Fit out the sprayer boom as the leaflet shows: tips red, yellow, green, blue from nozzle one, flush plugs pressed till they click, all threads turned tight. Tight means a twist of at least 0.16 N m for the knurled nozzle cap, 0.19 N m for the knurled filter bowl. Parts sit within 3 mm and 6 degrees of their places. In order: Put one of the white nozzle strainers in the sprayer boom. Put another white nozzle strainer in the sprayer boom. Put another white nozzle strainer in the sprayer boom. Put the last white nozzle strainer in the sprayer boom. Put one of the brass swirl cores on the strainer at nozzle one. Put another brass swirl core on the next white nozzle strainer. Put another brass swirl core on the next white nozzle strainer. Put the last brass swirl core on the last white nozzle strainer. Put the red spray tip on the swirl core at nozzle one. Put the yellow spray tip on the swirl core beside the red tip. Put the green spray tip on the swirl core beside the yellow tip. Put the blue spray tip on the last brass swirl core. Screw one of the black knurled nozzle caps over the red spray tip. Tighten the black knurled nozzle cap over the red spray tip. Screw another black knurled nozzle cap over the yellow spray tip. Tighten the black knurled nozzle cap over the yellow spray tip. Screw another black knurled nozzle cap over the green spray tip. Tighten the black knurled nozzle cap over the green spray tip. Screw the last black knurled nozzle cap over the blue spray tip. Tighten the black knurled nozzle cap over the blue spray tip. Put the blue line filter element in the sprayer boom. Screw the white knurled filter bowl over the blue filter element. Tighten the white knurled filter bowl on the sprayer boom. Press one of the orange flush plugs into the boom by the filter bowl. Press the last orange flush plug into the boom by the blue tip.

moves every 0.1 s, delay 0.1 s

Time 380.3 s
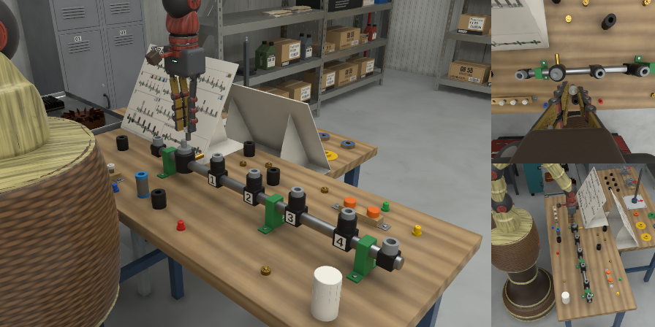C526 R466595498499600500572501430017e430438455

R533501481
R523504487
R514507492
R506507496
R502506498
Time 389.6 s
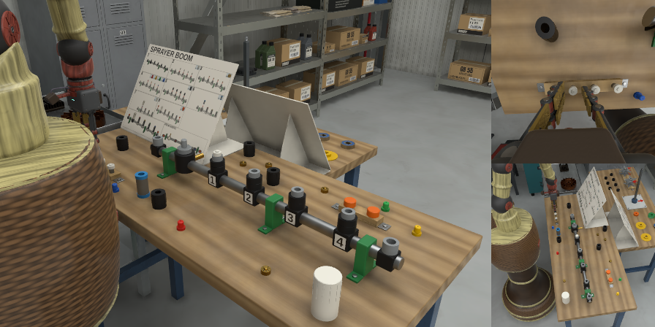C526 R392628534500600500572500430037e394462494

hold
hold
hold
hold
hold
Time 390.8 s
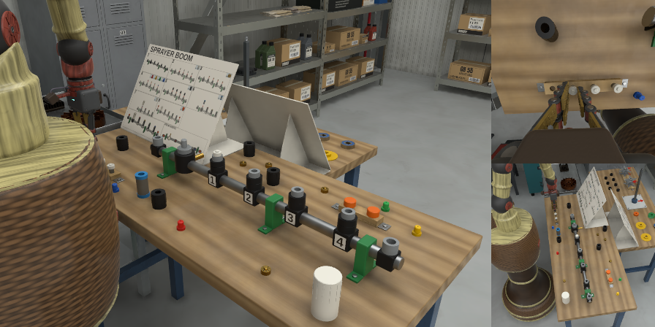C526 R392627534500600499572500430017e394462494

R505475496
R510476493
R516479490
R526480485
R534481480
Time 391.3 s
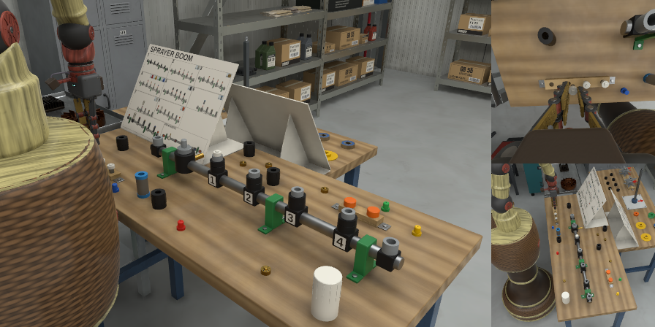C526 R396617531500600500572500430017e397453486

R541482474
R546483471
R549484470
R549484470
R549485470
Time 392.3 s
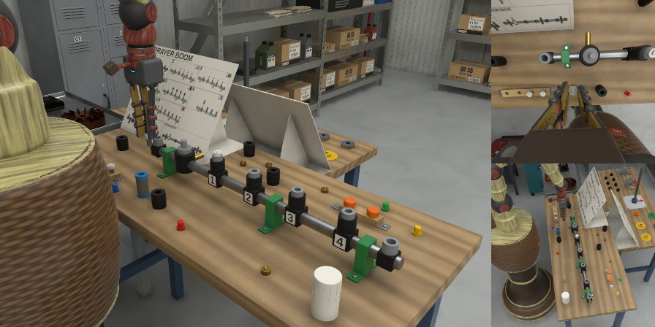C526 R443601505499600500572501430017e420440462

R550485470
R550485470
R550486471
R550487470499500499500
R551492470
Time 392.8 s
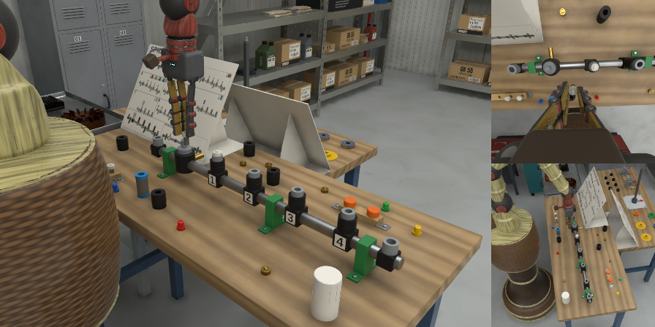C526 R468594490499600500572501430017e429437451

R551497470
R551501470
R549504471
R543506474500500499500
R535507478
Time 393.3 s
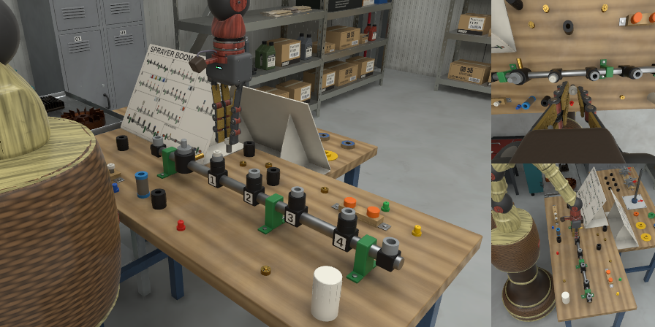C526 R493593475499600500572501430017e441439445

R524508484
R515509490
R507508496
R502506499
R500503500
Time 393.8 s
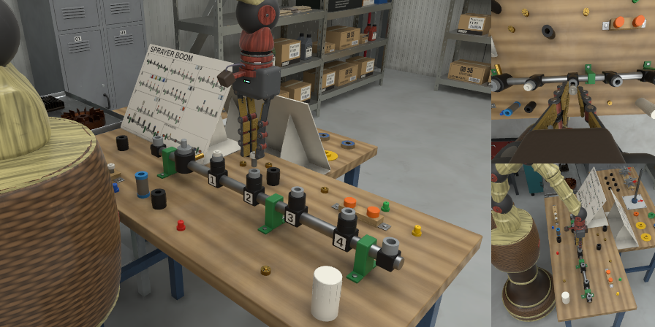C526 R505597468500600500572501430017e450444443

hold
hold
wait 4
R499500500
R499501500
R499502500
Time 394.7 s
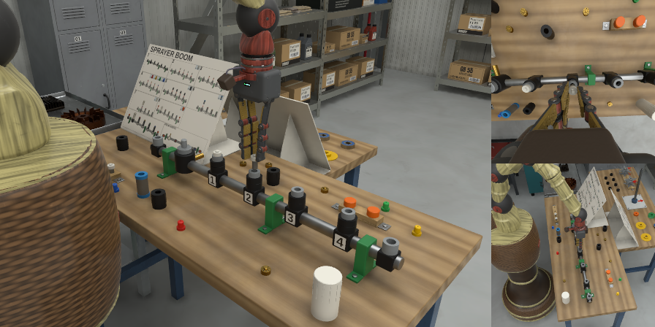C526 R505599468500600500572500430017e451444444

R499502499
R499502499
R499502499
R499503499
R499504499
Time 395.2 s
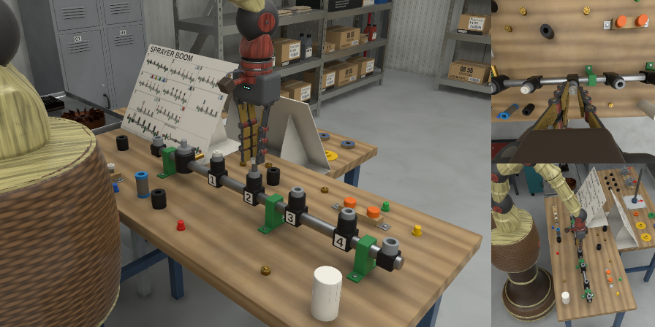C526 R505601468500600500572500430017e452445444

R499506499
R500507499
R499507499
R499505499
R499503499
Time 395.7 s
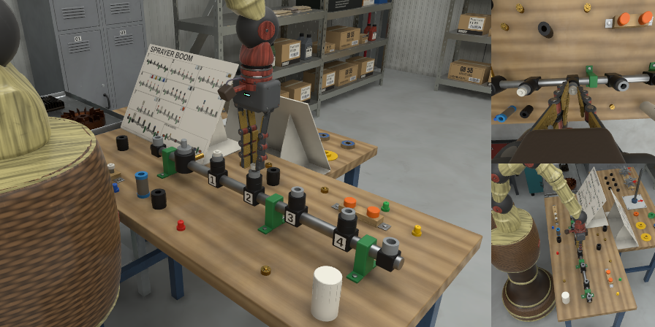C526 R505605468500600500572500430017e454447445

R499502499
hold
hold
R499499500500499500518
hold
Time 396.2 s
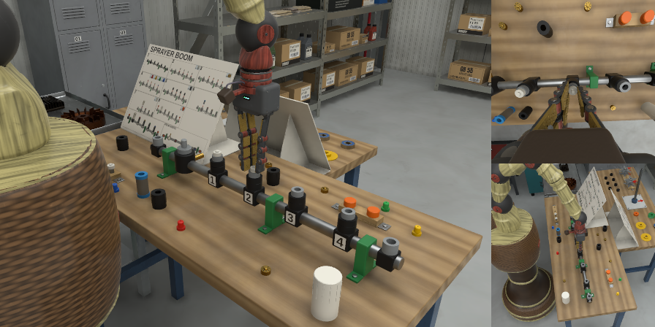C526 R505606468500600500572500430017e455448445

R500499499500500500500
R500499499
hold
hold
hold
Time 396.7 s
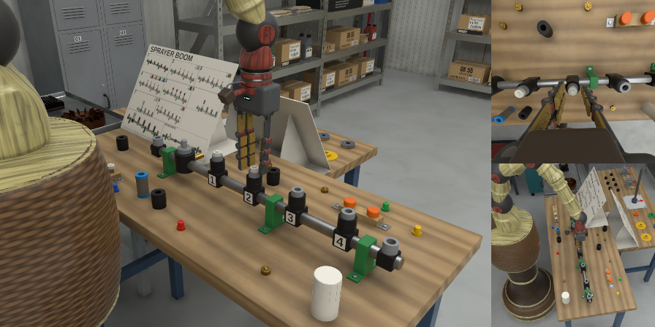C526 R505606468500600500572500430035e455448446

hold
R499492499
R498485500
R496480501
R491481503
R486486507
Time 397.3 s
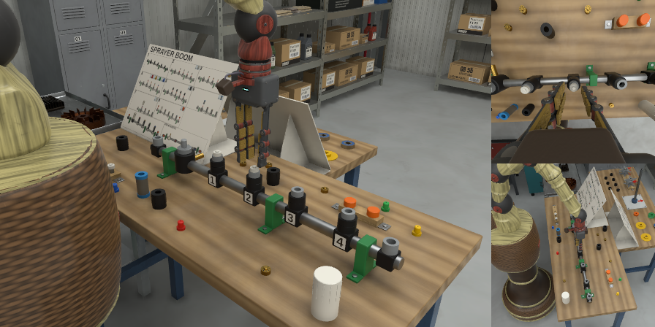C526 R504601469500600500572500430035e452445444

R480491511
R471495514
R464496519
R456497522
R452498525
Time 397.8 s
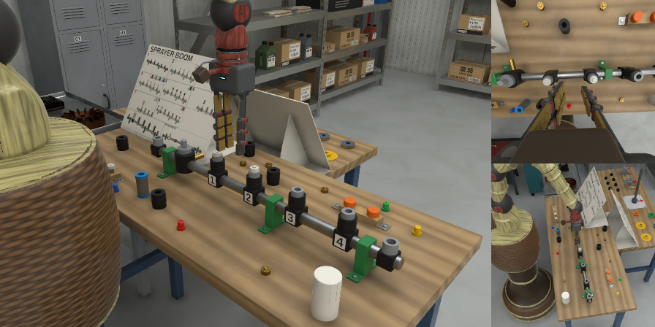C526 R493598475500600500572500430035e443441446

R449501526
R449504526
R449507525
R451510525
R450512525
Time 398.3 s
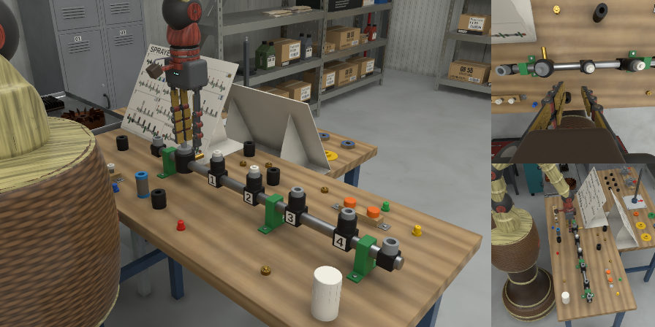C526 R465600490501600499572499430035e431439453

R450513526
R450513525
R450513524501500501500
R451513525
R451513526
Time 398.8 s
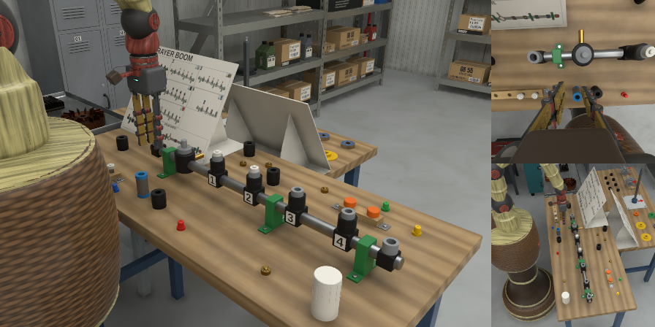C526 R440607504501600499572499430035e422442465

R451513525
R450513525
R451513525
R453512524
R458511521
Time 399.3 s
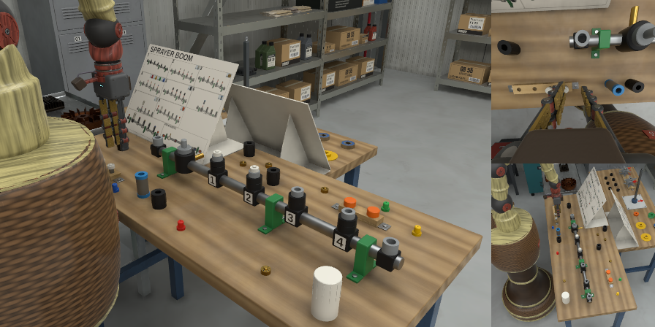C526 R416614517501600499572499430035e409448477

R465510518501500501500
R475510513
R483509508
R492507504
R497506500
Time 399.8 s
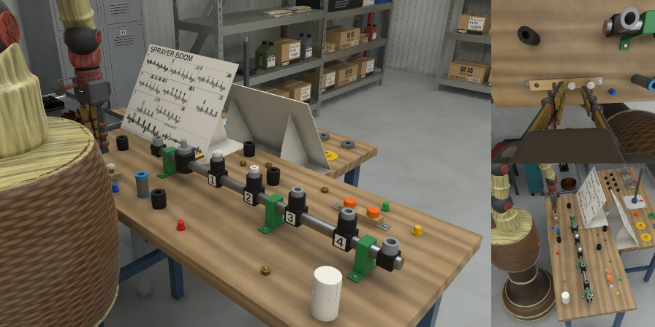C526 R401620525501600500572499431035e400454485

hold
hold
hold
hold
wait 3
R500504499
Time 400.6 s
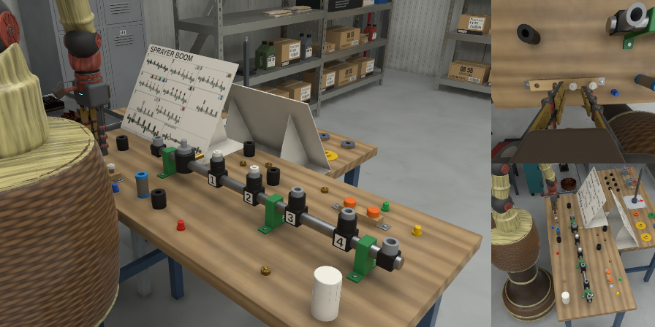C526 R401621525500600500572500431035e400455487

R500509499
R500512499
R500512499
R500509498
R499505498
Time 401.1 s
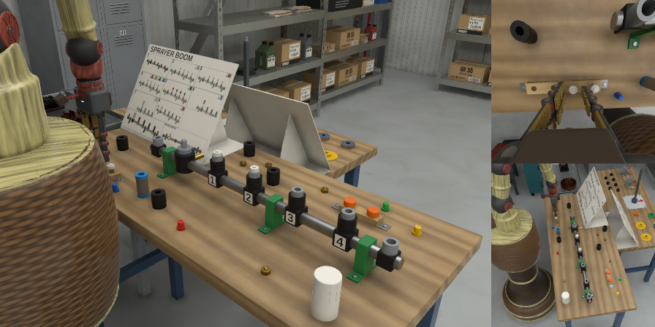C526 R401627525500600500572500430035e400459490

hold
hold
hold
R500499499500500500465
hold
hold
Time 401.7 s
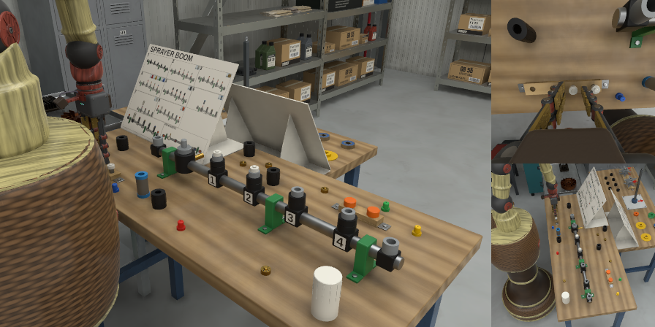C526 R401628525500600500572500431035e400460491

R500498499
hold
hold
hold
hold
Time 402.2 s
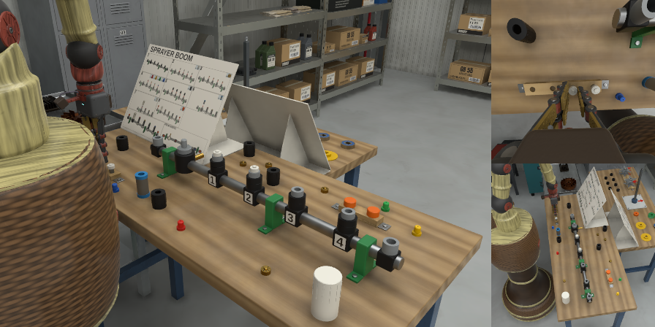C526 R401628525500600500572500431018e400460491

hold
hold
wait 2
R500493499
R500486499
R501479498
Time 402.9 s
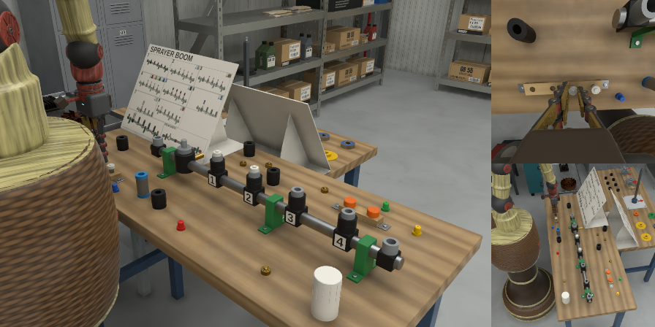C526 R401627525500600500572500431017e400460491

R504477496
R509477492
R515479490
R523481485
R530482481
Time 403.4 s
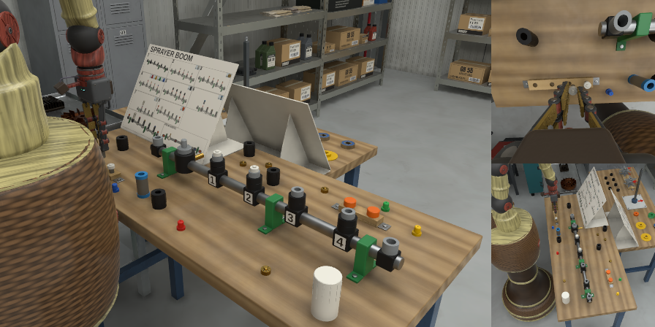C526 R405617523500600500572500431017e402452483

R538484476
R543485472
R546486470
R547487469
R548487469
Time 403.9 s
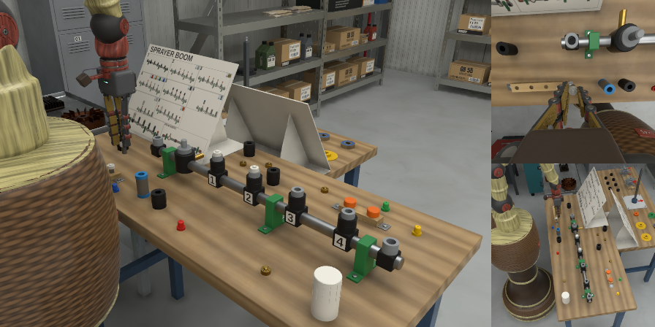C526 R424610511499600501572501431017e413445471

R548487470
R547487470499500499500
R547487469
R548487470
R548487470
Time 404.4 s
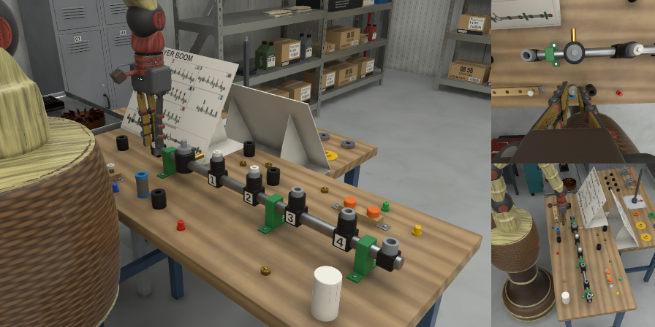C526 R448604496499600501572501430017e424440459

R547488469
R548487469
R548487470
R548487470
R547488469499500499500
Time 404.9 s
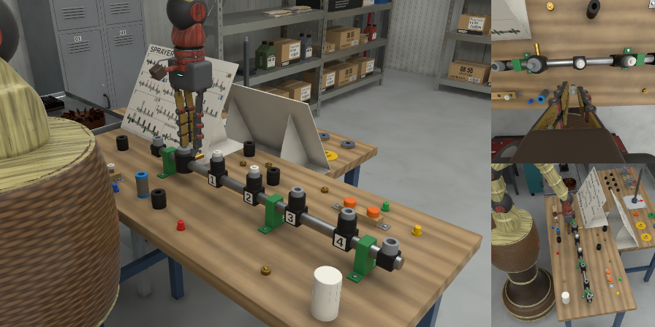C526 R473598481499600501572501431017e433438448

R548487470
R548489470
R549492469
R549496469
R549500469
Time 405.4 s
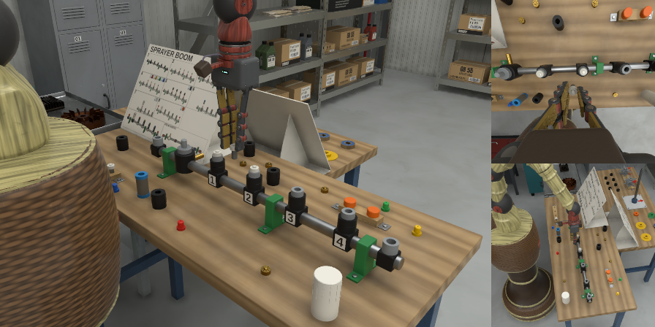C526 R497592466499600501572501431017e442438440

R547503470
R545505472
R540506475
R533506479
R522507486
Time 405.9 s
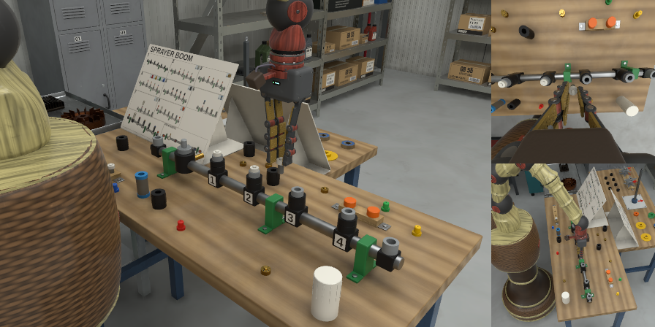C526 R520594452499600500572501430017e456445435

R512508492500500499500
R505508497
R501506499
R499503500
hold
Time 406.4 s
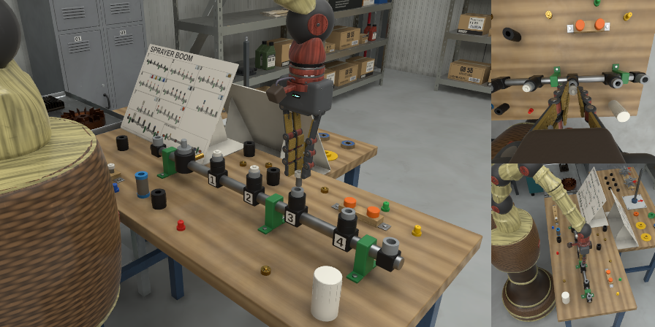C526 R527599447500600500572500430017e462449433

hold
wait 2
R498499501
hold
hold
R498498500
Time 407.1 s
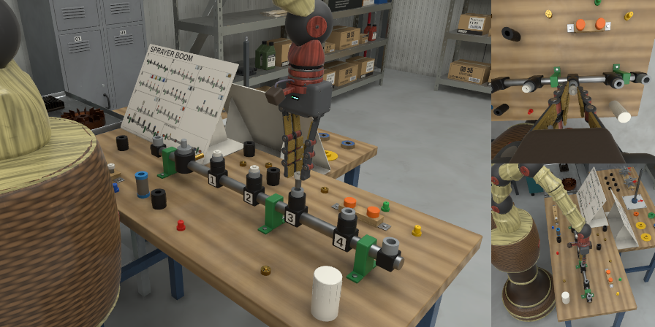C526 R527599448500600500572500430017e462449434

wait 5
R499499500
R499501500
R499502500
R499502500
R499501500
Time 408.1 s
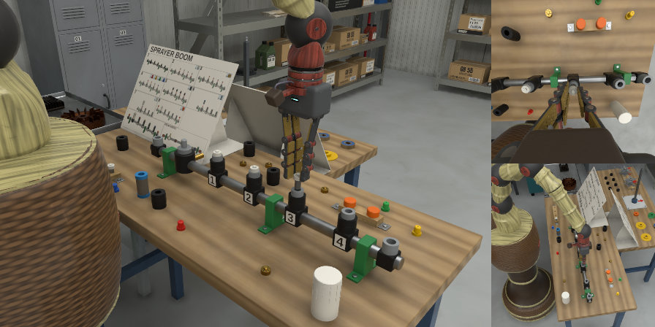C526 R527600448500600500572500430017e463449434

R498502500
R498503500
R498505500
R499506500
R499507500
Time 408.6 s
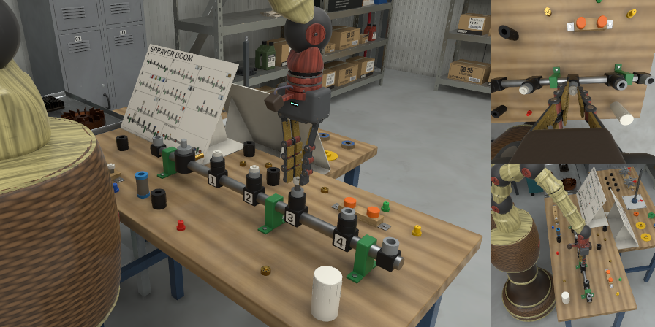C526 R527602448500600500572500430017e464451434

R499507500
R499505500
R499503500
R499501500
hold
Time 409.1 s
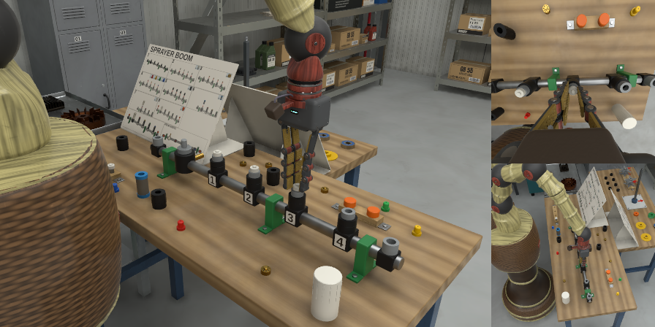C526 R527606448500600500572500430017e466453434

hold
R499500500500500500518
hold
hold
hold
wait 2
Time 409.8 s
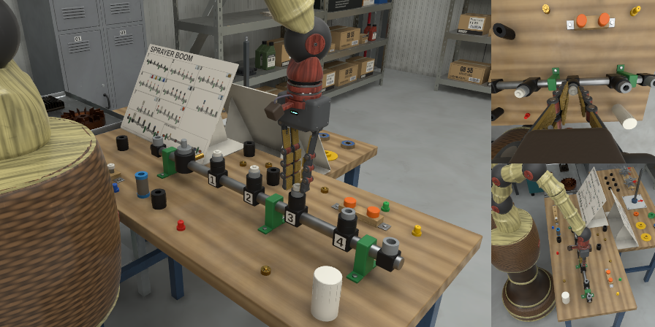C526 R527606448500600500572500430021e466453434

hold
hold
hold
hold
R499491500
R498483500
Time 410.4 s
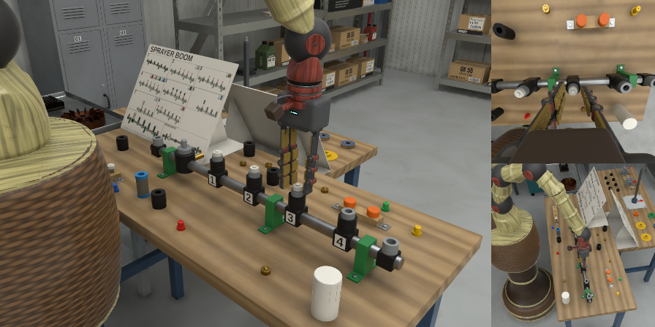C526 R527606448500600500572500430035e466453434

R495479502
R489481505
R483486509
R478491513
R470495518
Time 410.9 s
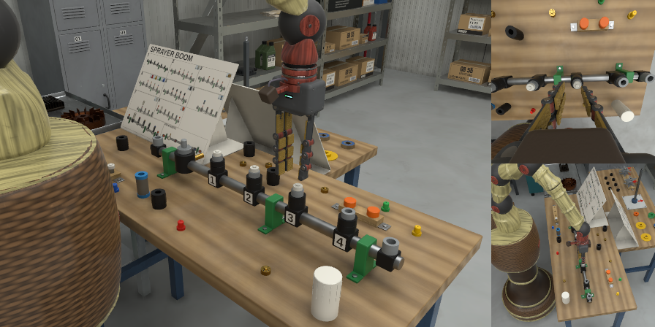C526 R524599449500600500572500431035e460447434

R461497522
R454498526
R450498528
R448498529
R448498529
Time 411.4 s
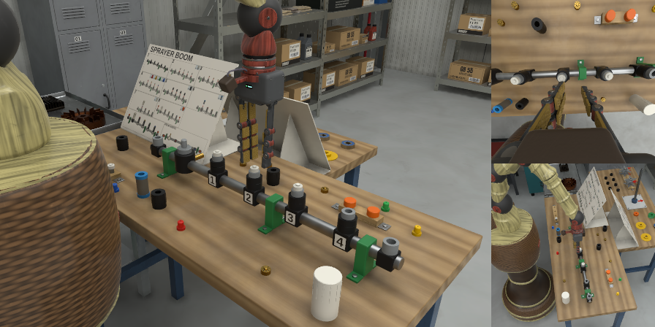C526 R504598461501600500572499430035e449442440

R448500529
R449501529
R449504529
R450508529
R450512528
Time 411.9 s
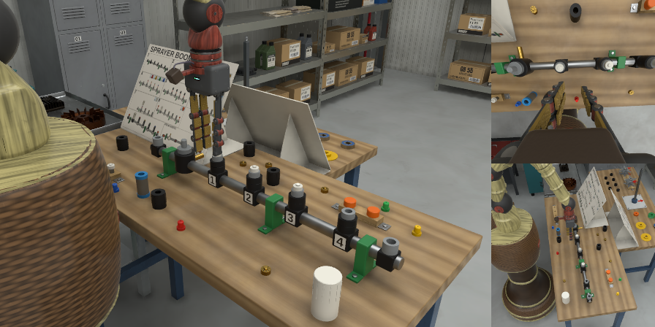C526 R478598477501600500572499430035e435439447

R451512528
R450513527
R450513528501500501500
R450514528
R450514528
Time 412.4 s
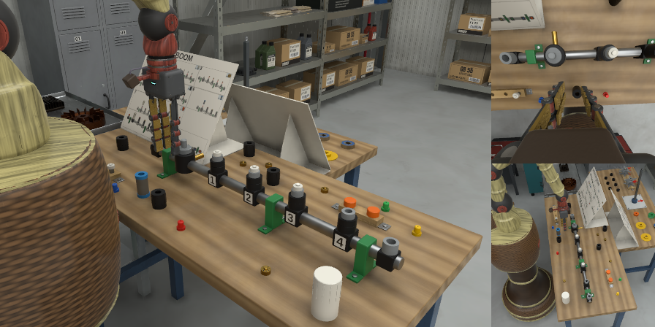C526 R453605492501600499572499430035e426441458

R450514527
R451513528
R451513528501500501500
R452514527
R456513525
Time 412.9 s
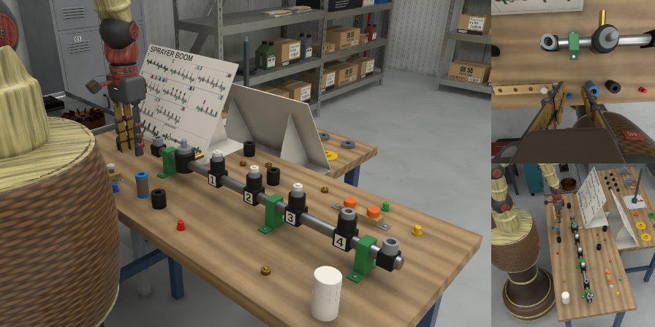C526 R430612505501600499572499430035e415446472

R463511521
R473509515
R482509509
R491508504
R497507501
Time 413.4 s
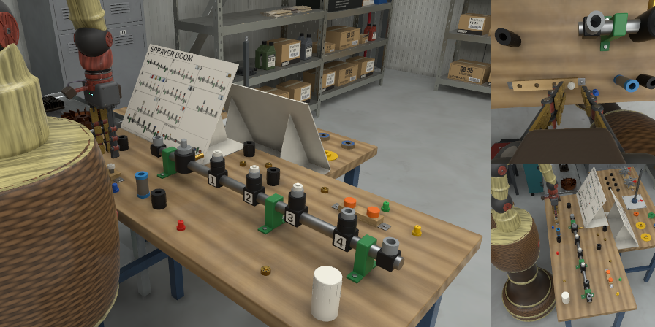C526 R411619516501600500572499430035e405452481

hold
hold
hold
hold
hold
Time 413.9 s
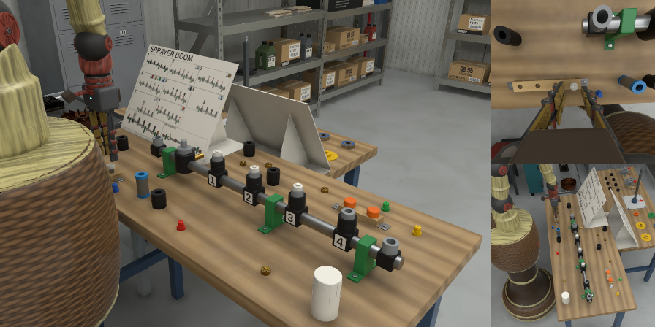C526 R410621517500600500572500430035e405454483

hold
R501499498
hold
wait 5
R500503498
R500509498
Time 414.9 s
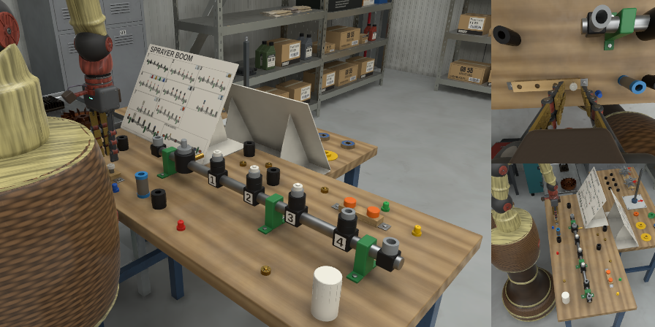C526 R410621517500600500572500430035e406454483

R500513498
R500512498
R500508498
R499504498
R499501499
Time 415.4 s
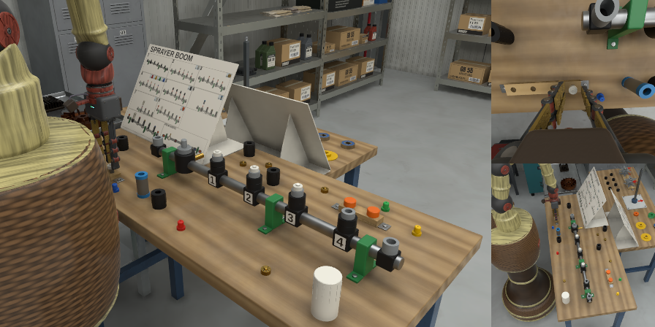C526 R410627516500600500572500430035e406458487

hold
hold
R500498499500500500465
hold
hold
hold
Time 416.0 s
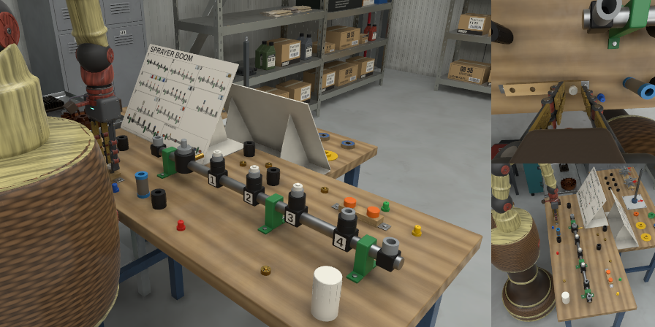C526 R410628516500600500572500430034e406459487

hold
hold
hold
hold
hold
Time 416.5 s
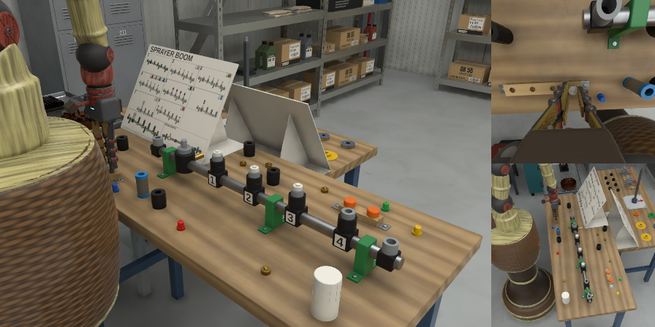C526 R410628516500600500572500430017e406459487

hold
R500493499
R500487499
R502480498
R505477495
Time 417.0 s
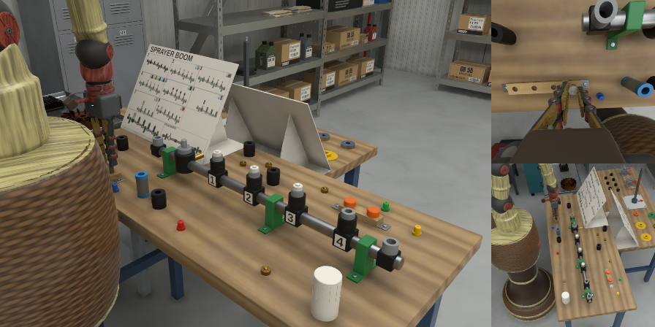C526 R410625516500600500572500430017e406457486

R511478491
R518480487
R528481481
R536479477
R541480472
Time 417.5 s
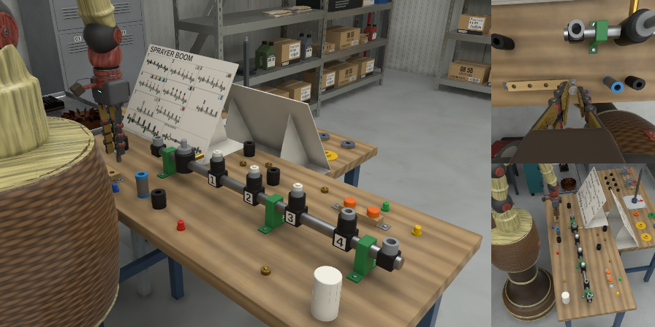C526 R420615510499600500572501430017e410449476

R544480470
R546483469
R547486468
R547488467
R548489468
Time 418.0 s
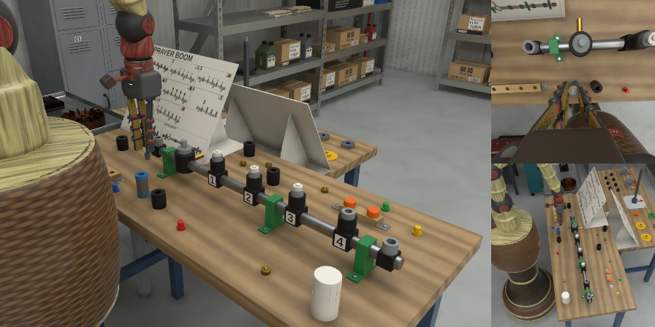C526 R442607495499600501572501430017e421442462

R548489468
R548490468499500499500
R548489468
R548489468
R548489467
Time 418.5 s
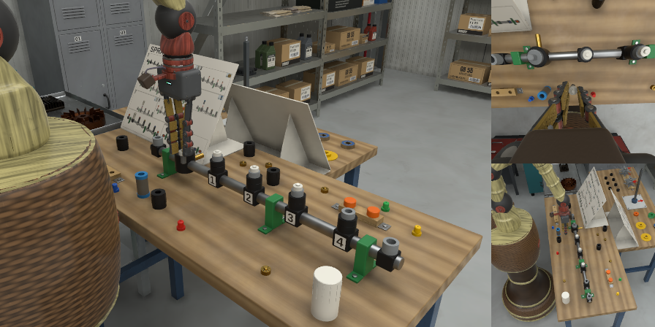C526 R467602480499600501572501430017e431439450

R548490467
R549490468
R548490468
R548489468
R548489468
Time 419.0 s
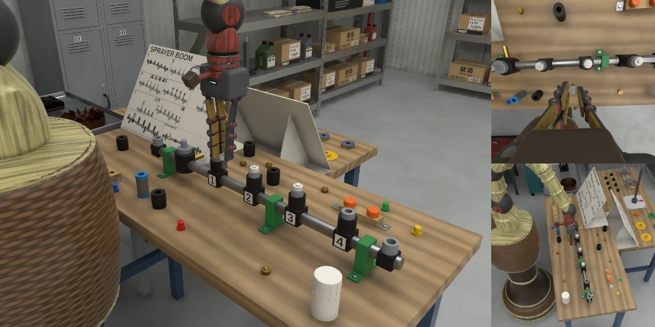C526 R491597464499600501572501430017e441439441

R548490468
R548491467
R549492468
R549494468
R548497468
